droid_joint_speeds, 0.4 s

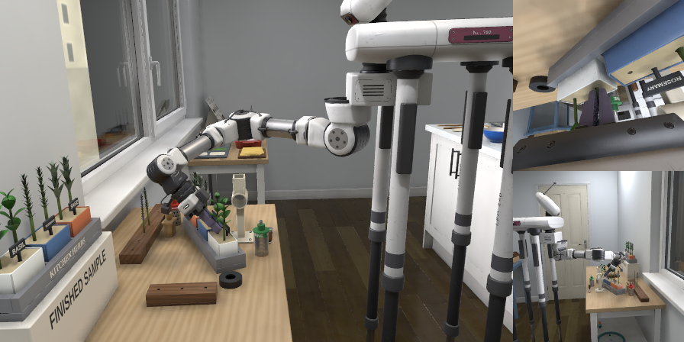R joints 30 93 -102 97 126 -98 -119, 600 146 92, -64 -5 -77, 8 -100 0, 4. Torso joints 666. Base. Camera 320 1207 539, 15 -96 -25, -99 -15 -3

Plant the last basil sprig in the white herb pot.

[0.00, 0.00, 0.00, 0.00, 0.00, 0.00, 0.00, 0.91, 0.000, 0.000, 0.000, 0.000]
